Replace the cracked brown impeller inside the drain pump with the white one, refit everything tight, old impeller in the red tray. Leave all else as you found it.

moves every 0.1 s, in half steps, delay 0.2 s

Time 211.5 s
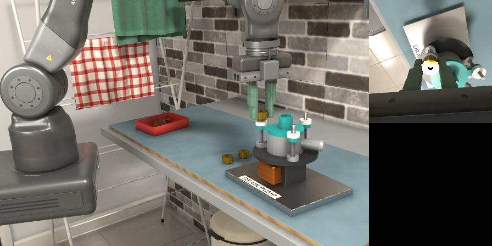C517 R536564458500600501598500517025e464449475

R498498500500614500500
R498498500500614500500
R498498500500614500500
R498498500500614500500
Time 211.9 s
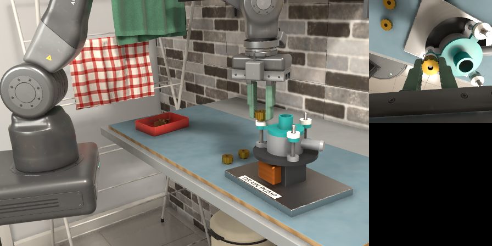C517 R536564458500600501579500438025e464449475

R498498500500612500500
R498498500500612500500
R498498500500614500500
R498498500500614500500
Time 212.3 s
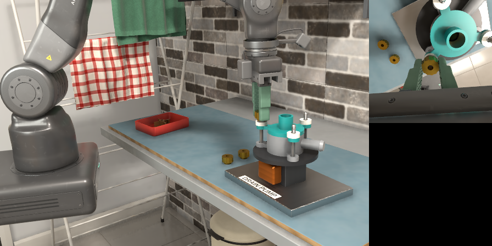C517 R536564458500600500507500400025e464448475

R498498500500614500500
R498498498500614500500
R498498498500614500500
R498498498500614500500
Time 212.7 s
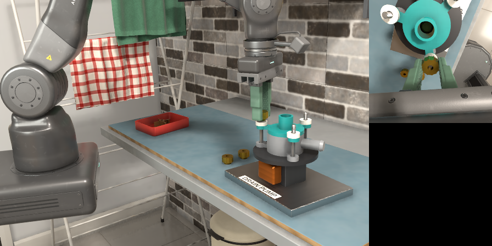C517 R536564458500600500431500428025e464448476

R498498498500614500500
R498498498500614500500
R498498498500614500500
R498498498502614500500
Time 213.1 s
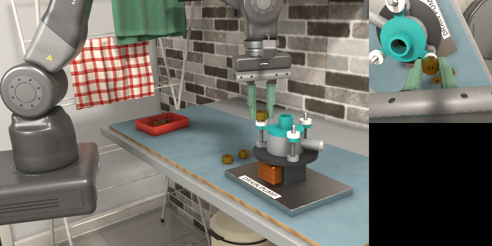C517 R536564458500600499400500503025e464449476

R498498498502614500500
R498498498500614500500
R498498498500606500510
R498498500500568500508
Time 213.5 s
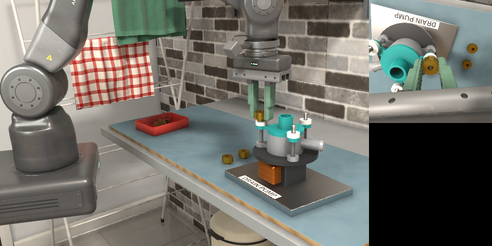C517 R536564458500600500435500576025e464449475

hold
hold
hold
R498500500
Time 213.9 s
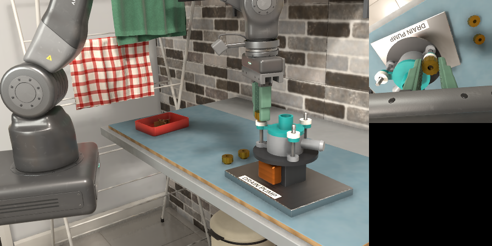C517 R536564458500600500480500598029e464449475

R496500500500492500500
R496500500500454500500
R498498500500412500500
R498498500500392500500
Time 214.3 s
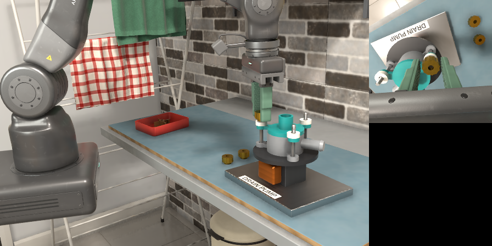C517 R536564458500600500478500598033e464449475

R498498500500388500500
R498498500500386500500
R498498500500386500500
R498498500500386500500
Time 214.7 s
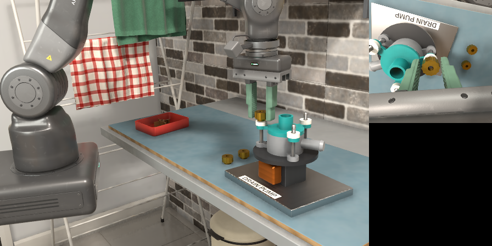C517 R536564458500600500419500559033e464449475

R498498500500386500500
R498498500500386500500
R498500502500386500500
R498500502500386500500
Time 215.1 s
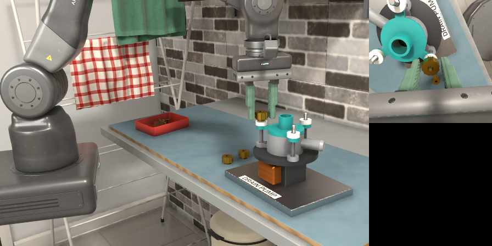C517 R536564458500600500402500479033e464449475

R498498500500386500500
R498498500500388500500
R496498500500388500500
R496498500500386500500
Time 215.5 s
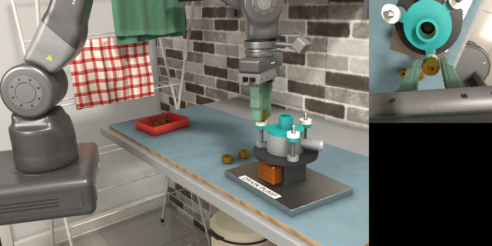C517 R536564458500600500450500413033e464449476

R498498500500386500500
R498498500500386500500
R498500500500386500500
R498498500500386500500
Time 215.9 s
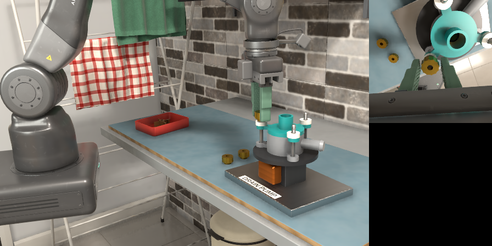C517 R536564458500600500530500405033e464449475

R498498500500386500500
R498498500500386500500
R498500500500388500500
R498500500500388500500
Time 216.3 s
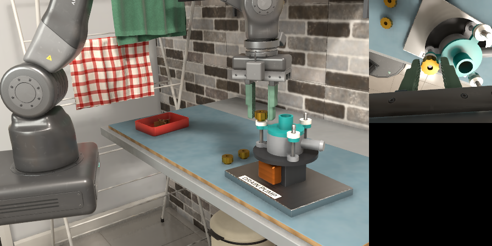C517 R536564458500600500591500459033e464449475

R498498502500386498500
R498498502500386498500
R496498500500386500500
R498498500500386500500
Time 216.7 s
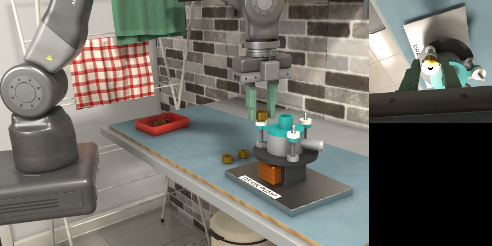C517 R536564458500600500592500540033e465449475

R498498500500394500500
R498498500500434500500
R498498500500474500500
hold
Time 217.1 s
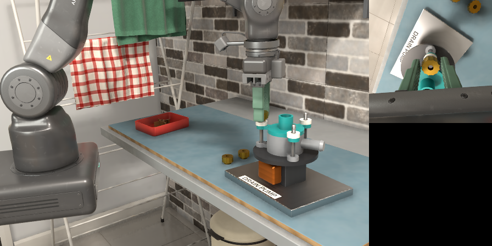C517 R536564458500600500534500594033e464449475

R498498500500500500467
hold
hold
hold
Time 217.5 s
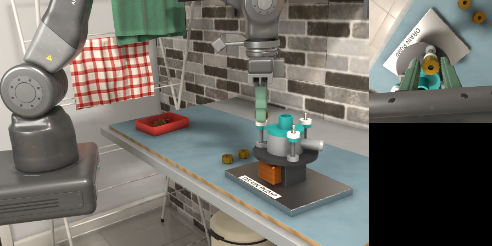C517 R536564458500600500523500597033e465449475

hold
hold
R496500500500548500500
R496500500500594500500
R496500500500612500500
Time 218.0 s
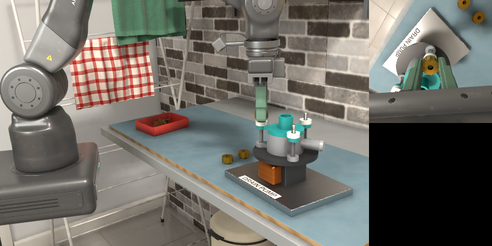C517 R536564458500600500523500597025e465449475

R498500500500614500500
R498500500500614500500
R498500500500614500500
R498500500500614500500
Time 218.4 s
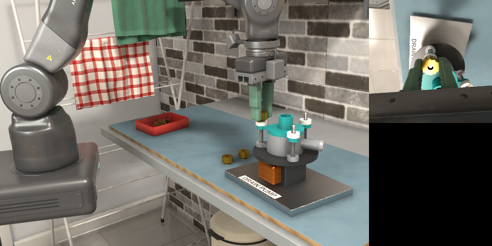C517 R536564458500600500583500556025e464449475

R498500500500614500500
R498500500500614500500
R498500500500612500500
R498500500500612500500
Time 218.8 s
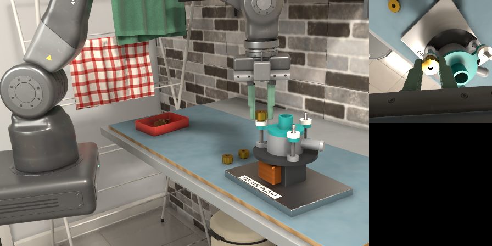C517 R536564458500600500597500476025e464449475

R498500500500614500500
R498500500500614500500
R498500500500614500500
R498500500500614500500
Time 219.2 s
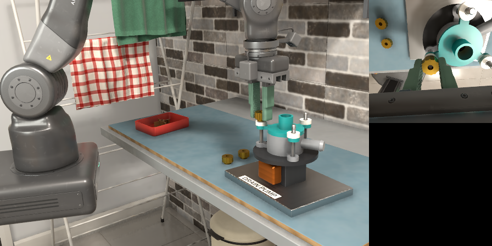C517 R536564458500600500547500412025e464449475

R498500500500614500500
R498500500500614500500
R498500498500614500500
R498500498500614500500
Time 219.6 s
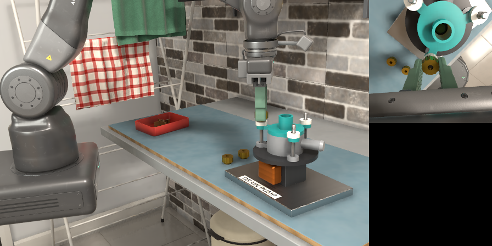C517 R536564458500600500466500406025e464449476

R498500498500614500500
R498500498500614500500
R498500498500614500500
R498500498500614500500
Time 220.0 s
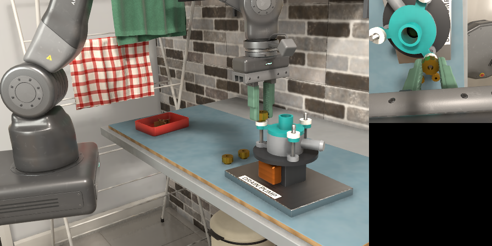C517 R536564458500600500408500462025e464449476

R498500498500614500500
R498500498500614500500
R498500498500614500500
R498500498500614500500
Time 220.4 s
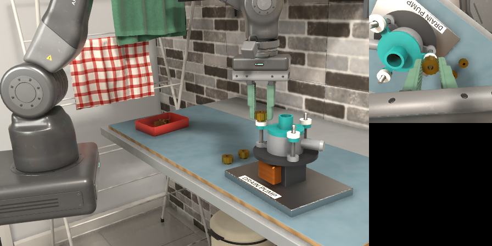C517 R536564458500600500410500543025e465449476

R498500498500606500510
R496500498500566500508
R496500498500526500500
hold
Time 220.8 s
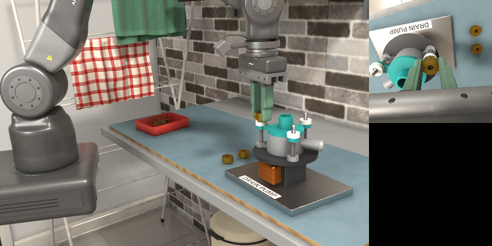C517 R536564458500600500470500595025e465449475

R498498500
hold
R498498502500492500500
R498500500500456500500
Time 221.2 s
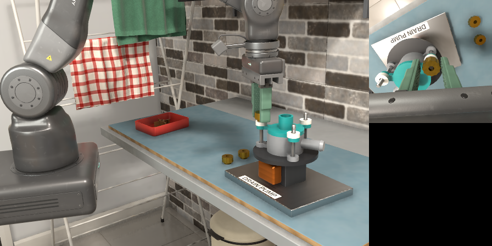C517 R536564458499600500481500598033e465449475

R498500500500418500500
R498498500500398498500
R498498500500396498500
R498498500500396500500
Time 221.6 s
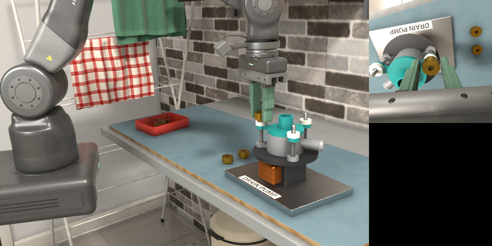C517 R536564458499600500452500588033e465449475

R498498500500394502500
R498498500500394500500
R498498500500396500500
R498498500500396500500
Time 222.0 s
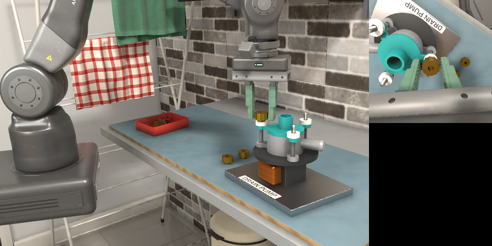C517 R536564458500600500404500529033e465449475

R498500502500394500500
R498500500500394500500
R498498500500396500500
R498498500500396500500
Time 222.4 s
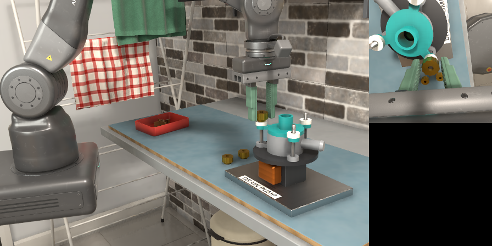C517 R536564458500600500411500454033e465449476

R496498500500394500500
R496498500500394500500
R498498500500396500500
R498498502500396500500
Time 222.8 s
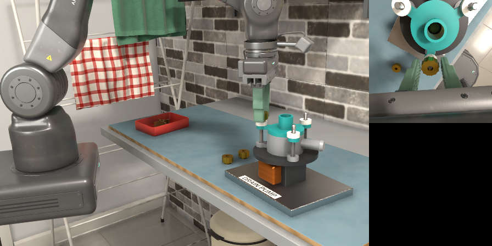C517 R536564458500600500468500405033e464449475

R498500502500396500500
R498498500500394500500
R498498500500394500500
R498498500500396500500
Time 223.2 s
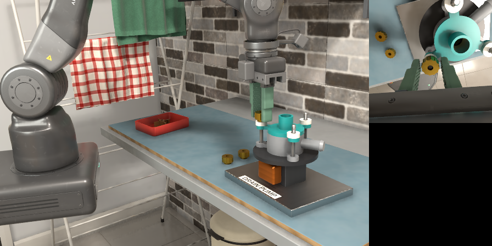C517 R536564458500600500543500410033e464449475

R498500500500402500500
R498500500500438500500
R498498500500476498500
hold
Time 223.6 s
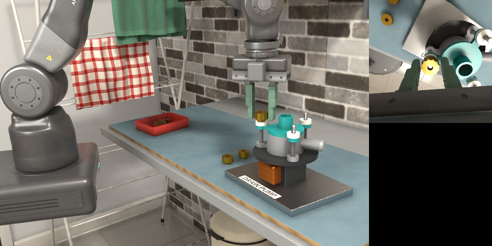C517 R536564458500600500593500464033e465449475

R496498500500500500467
hold
hold
hold
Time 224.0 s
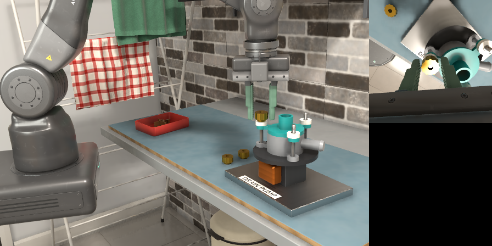C517 R536564458500600500597500475033e464449475

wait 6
R498498502
hold
hold
R498498502500544500500
R498498502500588500500
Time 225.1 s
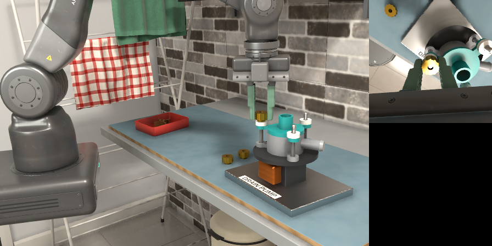C517 R536564458500600500597500474025e465449475

R498498502500604500500
R498498502500604500500
R498498502500606500500
R498498502500606500500
